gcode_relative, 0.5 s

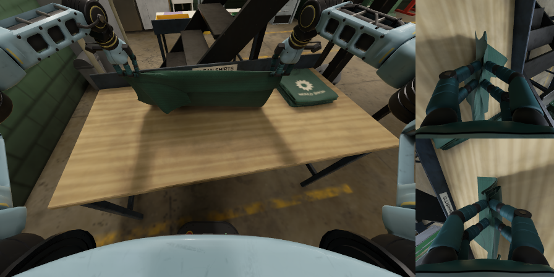R 691 -283 268, 42 1 -91, -91 -1 -42, 0, tips 18 -2 131, 19 14 131, -19 19 129, -19 2 128. L 684 311 269, 43 1 -90, 90 1 43, 2, tips 19 6 130, 19 -12 131, -19 -19 129, -19 -1 129. Base. Head 0 54. Camera 128 0 571, 58 0 -82, 0 -100 0

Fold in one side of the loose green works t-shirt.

T1 G91 G1 X-5.8 Y-0.2 Z-27.1 A0.0 B-0.4 C0.0 S0.0
T2 G91 G1 X-4.6 Y-0.5 Z-28.0 A-0.6 B-0.4 C-0.4 S0.0
